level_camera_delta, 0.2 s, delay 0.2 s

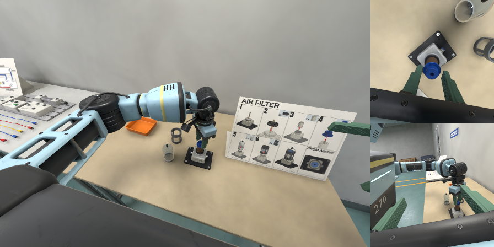R 297 182 126, -94 7 32, 31 -9 94, 110. L 70 423 348, 0 100 0, -37 0 93, 40. Base. Head 15 42. Camera 1408, 0 67 74, 100 0 0

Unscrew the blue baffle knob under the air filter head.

R500500500 L500500500500500500462 B500500500 E499500
